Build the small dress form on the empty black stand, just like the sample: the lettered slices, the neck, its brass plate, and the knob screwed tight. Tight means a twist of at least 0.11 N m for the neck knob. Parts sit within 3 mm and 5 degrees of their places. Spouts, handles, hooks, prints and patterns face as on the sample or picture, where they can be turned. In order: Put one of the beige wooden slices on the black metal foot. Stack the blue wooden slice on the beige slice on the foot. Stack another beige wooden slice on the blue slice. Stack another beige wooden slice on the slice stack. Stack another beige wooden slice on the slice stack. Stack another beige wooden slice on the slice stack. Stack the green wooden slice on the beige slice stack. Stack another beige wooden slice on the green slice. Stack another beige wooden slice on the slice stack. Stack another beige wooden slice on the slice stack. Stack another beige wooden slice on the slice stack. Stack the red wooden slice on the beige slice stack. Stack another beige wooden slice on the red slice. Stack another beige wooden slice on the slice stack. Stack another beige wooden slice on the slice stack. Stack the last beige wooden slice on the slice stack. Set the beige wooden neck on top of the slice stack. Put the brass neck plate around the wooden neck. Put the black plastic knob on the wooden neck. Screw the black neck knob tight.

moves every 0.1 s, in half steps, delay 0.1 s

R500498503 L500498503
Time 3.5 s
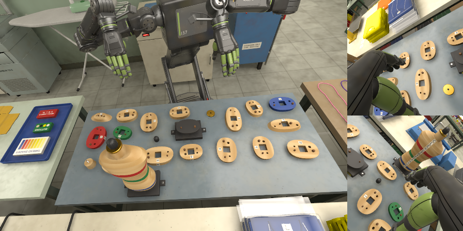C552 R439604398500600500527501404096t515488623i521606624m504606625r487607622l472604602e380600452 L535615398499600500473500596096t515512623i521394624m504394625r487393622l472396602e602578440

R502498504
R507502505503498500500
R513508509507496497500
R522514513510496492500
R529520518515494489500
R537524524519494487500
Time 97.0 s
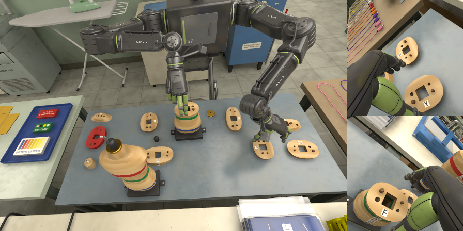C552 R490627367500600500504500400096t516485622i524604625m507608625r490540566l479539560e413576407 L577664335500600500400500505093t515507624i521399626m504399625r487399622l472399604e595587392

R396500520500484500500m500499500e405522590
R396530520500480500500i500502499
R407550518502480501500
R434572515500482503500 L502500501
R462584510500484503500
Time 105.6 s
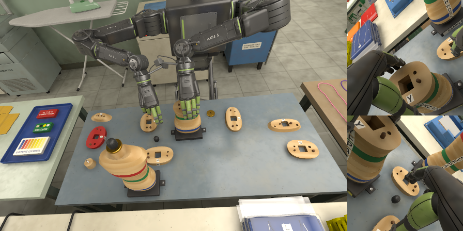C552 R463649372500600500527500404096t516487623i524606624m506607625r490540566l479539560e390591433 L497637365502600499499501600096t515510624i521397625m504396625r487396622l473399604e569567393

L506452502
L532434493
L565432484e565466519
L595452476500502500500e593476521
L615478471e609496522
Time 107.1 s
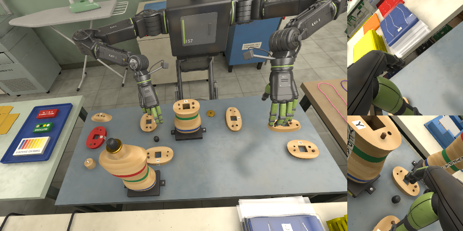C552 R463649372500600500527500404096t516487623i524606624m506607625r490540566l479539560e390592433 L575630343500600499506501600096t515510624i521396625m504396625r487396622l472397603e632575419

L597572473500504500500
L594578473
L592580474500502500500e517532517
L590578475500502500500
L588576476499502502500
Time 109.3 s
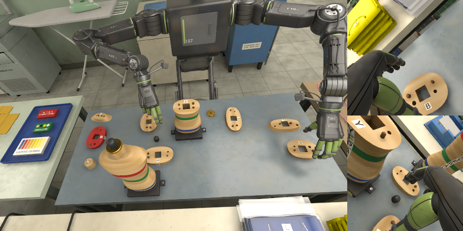C552 R463649372500600500527500404096t516487623i524606624m506607625r490540566l479539560e390592434 L616667331501600500511500599096t515510624i521396625m504396625r487396622l472397603e638592423

L501556506
L500550503
L500538503
L499518502
hold
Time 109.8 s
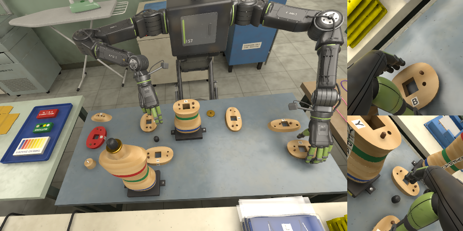C552 R463649372500600500527500404096t516487623i524606624m506607625r490540566l479539560e390592434 L616681332500600500510500600096t515510624i521396625m504396625r487396622l472397603e636598421

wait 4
L500496503
hold
hold
hold
R484498501 Lt500486501i500513501m500512500r500511500l500509504
R464498502 Li500514501
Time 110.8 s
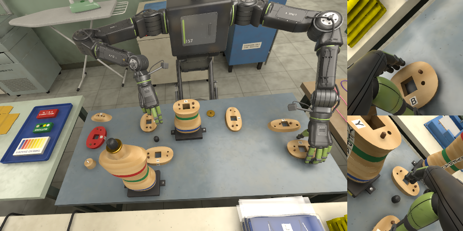C552 R462649372500600500527500404096t516487623i524606624m506607625r490540566l479539560e389592435 L617681332500600500510500600092t515507625i521400626m504399625r487399622l472399604e637598421

R438500501 Lt500489500i500511500m500512500r500511500l500508504
R420500503 Lt500496501i500500501m500499500r500503500l500502501
R410500503 Lt501480502i499506501m500501500
R414500501 Lt501466500i499515502m500505500
R433500502 Lt501464499i499519501m501509500r500505500
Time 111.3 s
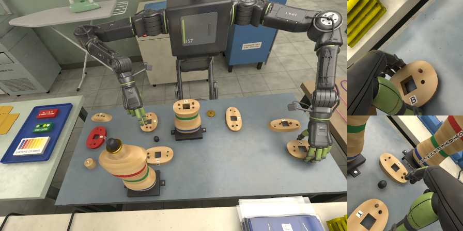C552 R442649372501600500527499404096t516487623i524606624m506607625r490540566l479539560e384594452 L616681332500600500510500600080t516499625i521403626m504404625r487406622l472406608e637598421

R456500501502500501500 Lt501465498i500522501m501512500l500501500
R477498501
R494498501 L502494501r501506500
L500474503t500465497
L498448503
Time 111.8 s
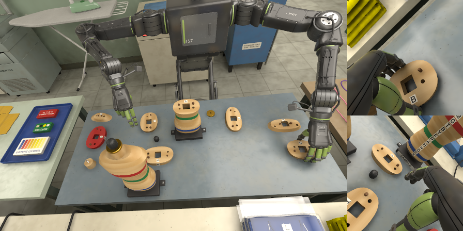C552 R436649371500600500527500404096t516487623i524606624m506607625r490540566l479539560e384594456 L616679332500600500510500600079t516499625i521404626m504405625r488408622l472408608e637597422

L488416506500502500500
L473396515500504500500
L445402530501506498500e513462524
L418426545501510498500e507464517
L399450551500512500500
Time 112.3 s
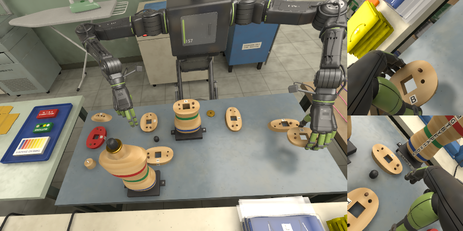C552 R436649372500600500527500404096t516487623i524606624m506607625r490540566l479539560e384594456 L605657338500600500515500599079t516499625i521404626m504405625r488408622l472407608e641588428

L392468554500512500500
L390474553500512500500
L396478552502510501500
L419482543502508501500e487486481
L445488530e489486485
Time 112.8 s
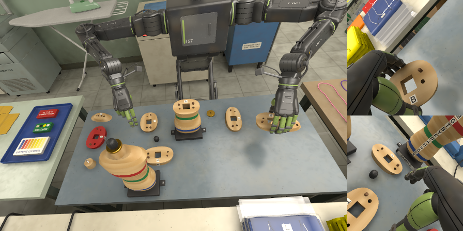C552 R435649371500600500527500404096t516487623i524606624m506607625r490540566l479539560e384594456 L577650351500600499524501597079t516499625i521404626m504405625r488408622l472407608e639585425

L473494515
hold
hold
hold
hold
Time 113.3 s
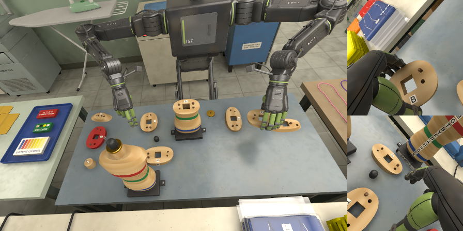C552 R436649371500600500527500404096t516487623i524606624m506607625r490540566l479539560e384595456 L573649353500600500525500597079t516499625i521404626m504405625r488408622l472407608e638584424

hold
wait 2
R500494503e500490500 L502494501e500496500
R500482503e500478500 L502482501e500484500
R502464501e500466500 L502466501e500466500
R500452503e500460500 L500452503e500458500
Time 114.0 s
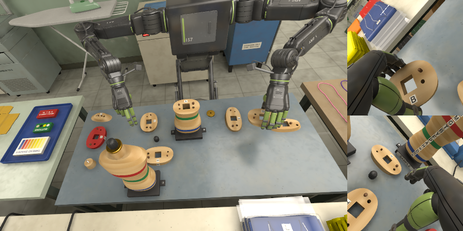C552 R435646371500600500527500404096t516487623i524606624m506607625r490540566l479539560e384591456 L574646353500600500525500597079t516499625i521404626m504405625r488408622l472407608e638580424

R500442503e499456502 L500442503e500454503
R500452503e500458500 L502450504e500456500
R500456503e500458500 L500456503e500458500
R502456501e500456500 L500458503e498458499
R502458501e500458500 L502458501e498458499
